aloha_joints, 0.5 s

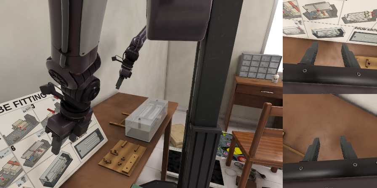R joints 61 85 -115 126 -13 -33 -94, 338 -279 154, 41 12 -91, 28 -96 0, 44. L joints 69 85 -124 126 -13 -32 -93, 338 287 155, 41 -11 -90, -26 -96 0, 50. Torso joints 918. Base. Camera 73 636 454, 12 -93 -35, -99 -13 2
[1.211, 1.491, -2.161, 2.197, -0.222, -0.557, -1.626, 0.46, 1.060, 1.476, -2.007, 2.197, -0.231, -0.571, -1.633, 0.40, 0.918, 0.000, 0.000, 0.000]

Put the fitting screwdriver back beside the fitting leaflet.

[1.211, 1.492, -2.161, 2.197, -0.222, -0.559, -1.626, 0.46, 1.057, 1.493, -2.007, 2.202, -0.230, -0.570, -1.632, 0.40, 0.918, 0.000, 0.000, 0.000]
